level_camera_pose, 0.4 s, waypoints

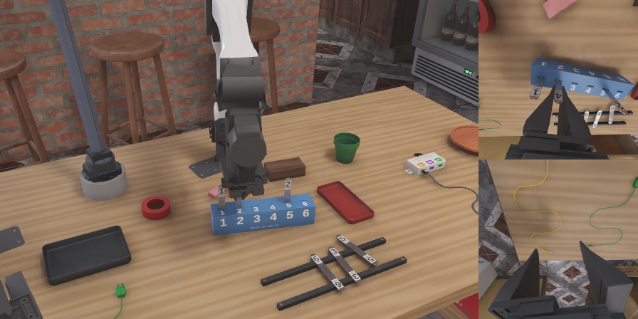R -335 520 416, 1 100 0, 81 -1 58, 75. L -4 559 770, 1 100 -4, 99 0 17, 12. Camera 641, 0 53 85, 100 1 0
R416630354501600500581499558075 L499640442501600496599500517012

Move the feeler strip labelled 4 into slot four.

L499636442501600497598500517008
